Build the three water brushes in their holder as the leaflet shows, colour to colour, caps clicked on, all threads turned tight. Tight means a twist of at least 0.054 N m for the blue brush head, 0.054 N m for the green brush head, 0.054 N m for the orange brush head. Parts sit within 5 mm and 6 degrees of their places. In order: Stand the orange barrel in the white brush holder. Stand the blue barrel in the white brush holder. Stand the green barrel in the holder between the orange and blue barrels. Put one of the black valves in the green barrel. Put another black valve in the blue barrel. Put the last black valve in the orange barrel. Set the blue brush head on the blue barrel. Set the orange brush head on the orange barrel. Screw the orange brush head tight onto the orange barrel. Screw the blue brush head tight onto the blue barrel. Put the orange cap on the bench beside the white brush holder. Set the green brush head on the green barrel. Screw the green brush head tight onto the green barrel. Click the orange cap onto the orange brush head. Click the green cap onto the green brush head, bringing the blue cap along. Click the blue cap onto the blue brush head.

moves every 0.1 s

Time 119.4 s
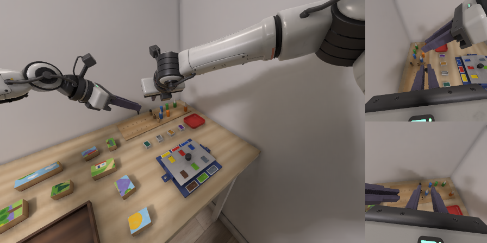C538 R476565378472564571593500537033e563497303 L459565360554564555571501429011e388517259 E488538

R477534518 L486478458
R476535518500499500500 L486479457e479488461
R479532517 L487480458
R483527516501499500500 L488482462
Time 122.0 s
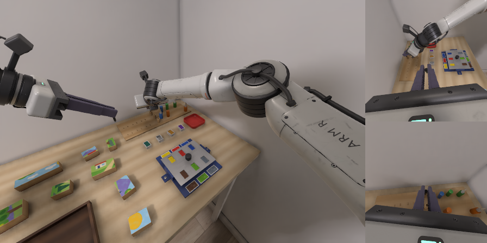C538 R461587398471564571592500538010e540523308 L451554335555564554570500429011e375513234 E488538

R506475493
R512470486e519469498
R518465480e526462496
R522463476e531462493
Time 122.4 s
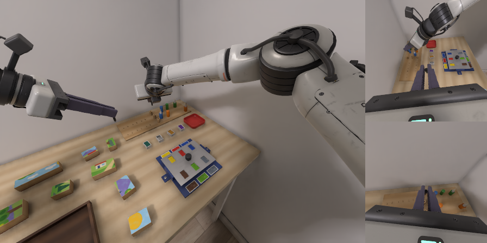C538 R467572391471564571592500538010e548511307 L451554335555564554570500429011e375513234 E488538

R523463473e532464491
R523464473
R523465473
R522469474
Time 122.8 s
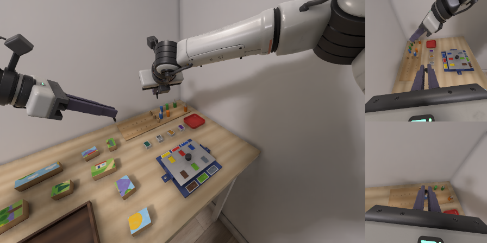C538 R477557379471564571592500538010e562497302 L451554335555564554570500429011e375513234 E488538

R517478480
R511488488
R505496495
R501499498
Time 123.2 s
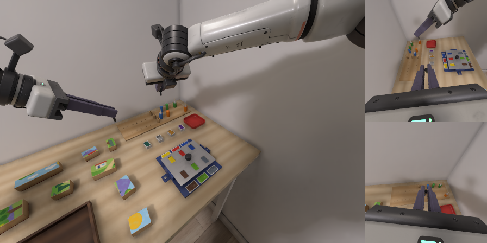C538 R481552374471564571592500538010e569492299 L451554335555564554570500429011e375513234 E488538

hold
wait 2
B500500503
B500500507
B500500512
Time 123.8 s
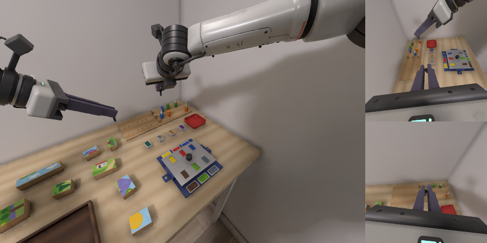C538 R481552374471564571593500538010e568492299 L451554335555564554570500429011e375513234 E488538

B500500517
B500500522
R499500500 B500500527
L499500500 B500500532
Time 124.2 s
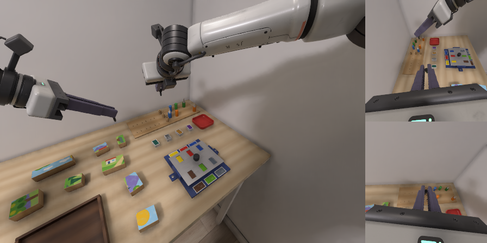C538 R481552374471564571593500538010e568492299 L451554335555564554570500429011e375513234 E488538

B500500537
B500500541
B500500545
L500500499 B500500550
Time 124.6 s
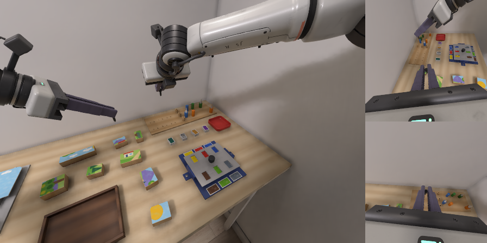C538 R481552374471564571593500538010e568492299 L451554335555564554570500429011e375513234 E488538

R499500500 B500500554
L499500500500499500500 B500500558
B500500561
B500500565
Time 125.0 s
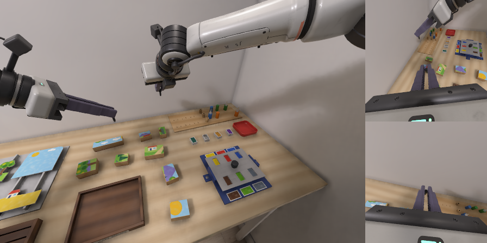C538 R481552374471564571593500538010e568492299 L451554335554564554571500429011e375513234 E488538

B500500568
R499499499 B500500571
B500500573
B500500576
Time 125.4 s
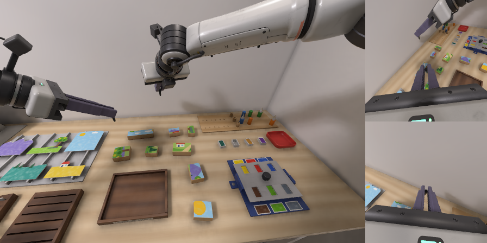C538 R481552374471564571593500538010e565492301 L451554335554564554571500429011e374513230 E488538

R500500500 L500500499 B500500578
B500500580
B500500582
B500500584
